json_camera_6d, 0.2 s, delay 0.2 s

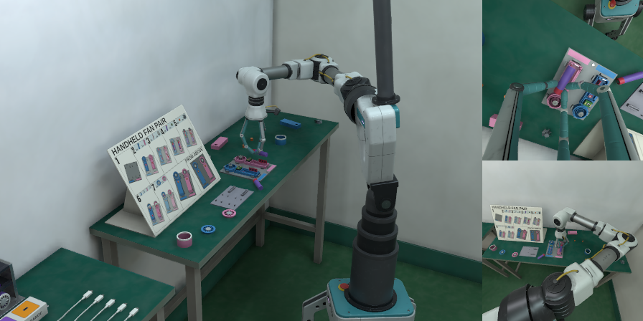R 59 -36 2422, 0 90 44, -51 38 -77, 14, tips 0 -18 199, 8 9 197, -8 9 198. Base. Camera 1097, 0 -90 -44
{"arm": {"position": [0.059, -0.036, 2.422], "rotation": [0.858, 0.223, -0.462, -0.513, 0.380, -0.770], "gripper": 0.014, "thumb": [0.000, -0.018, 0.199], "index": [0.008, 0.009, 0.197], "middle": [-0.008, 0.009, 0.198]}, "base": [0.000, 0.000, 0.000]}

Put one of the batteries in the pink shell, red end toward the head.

{"arm": {"position": [0.056, -0.011, 2.416], "rotation": [0.877, 0.208, -0.434, -0.481, 0.389, -0.786], "gripper": 0.000, "thumb": [0.000, -0.006, 0.196], "index": [0.003, 0.002, 0.194], "middle": [-0.003, 0.000, 0.195]}, "base": [0.000, 0.000, 0.000]}
